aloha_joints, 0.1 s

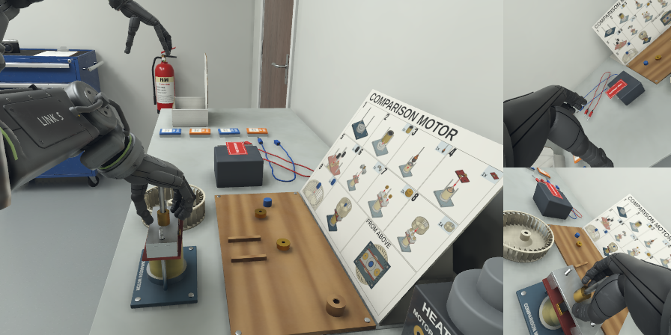R joints 97 47 -102 133 53 -62 70, 437 -66 973, 2 5 -100, 89 46 5, 31, tips 12 17 104, 18 62 105, 3 61 105, -10 62 102, -23 63 92. L joints 43 115 -20 118 107 -67 19, 384 421 1169, 0 0 -100, -100 0 0, 81, tips 13 10 103, 18 -89 104, 3 -90 105, -11 -90 102, -24 -88 86. Torso joints 703. Base. Camera 487 -562 1266, 16 90 -40, 99 -16 4
[0.744, 2.007, -0.351, 2.055, 1.870, -1.171, 0.324, 1.00, 0.013, 0.010, 0.103, 0.018, -0.089, 0.104, 0.003, -0.090, 0.105, -0.011, -0.090, 0.102, -0.024, -0.088, 0.086, 1.699, 0.827, -1.776, 2.320, 0.924, -1.078, 1.221, 0.39, 0.012, 0.017, 0.104, 0.018, 0.062, 0.105, 0.003, 0.061, 0.105, -0.010, 0.062, 0.102, -0.023, 0.063, 0.092, 0.703, 0.000, 0.000, 0.000]

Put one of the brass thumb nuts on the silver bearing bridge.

[0.745, 2.007, -0.352, 2.055, 1.871, -1.171, 0.324, 1.00, 0.013, 0.010, 0.103, 0.018, -0.089, 0.104, 0.003, -0.090, 0.105, -0.011, -0.090, 0.102, -0.024, -0.088, 0.086, 1.770, 0.831, -1.724, 2.322, 1.046, -1.113, 1.187, 0.39, 0.012, 0.018, 0.104, 0.018, 0.062, 0.105, 0.003, 0.061, 0.105, -0.010, 0.062, 0.102, -0.023, 0.064, 0.092, 0.703, 0.000, 0.000, 0.000]
